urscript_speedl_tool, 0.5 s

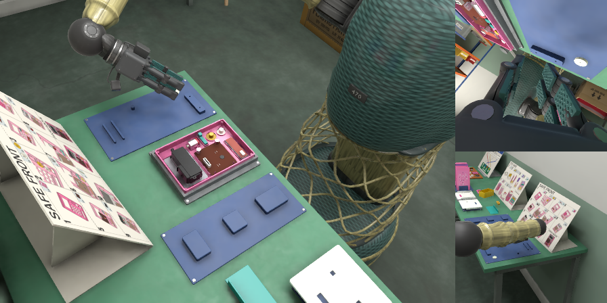R -80 723 788, 85 52 -7, -13 34 93, 33. Camera 799, 7 78 62, 100 -8 0

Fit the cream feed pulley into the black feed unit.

speedl(in_tool([-0.008, 0.107, -0.017, 0.39, -0.50, 0.83]), a=5)
rq_move(180)
